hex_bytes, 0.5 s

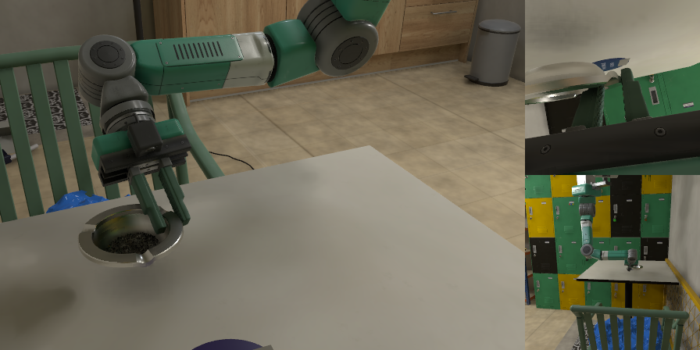R -107 366 550, 44 59 -68, 85 -2 53, 20. Base. Camera 1184, 1 49 87, 100 -1 0

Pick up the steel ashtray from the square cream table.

9EC85F49A876A1D855FFF800800800
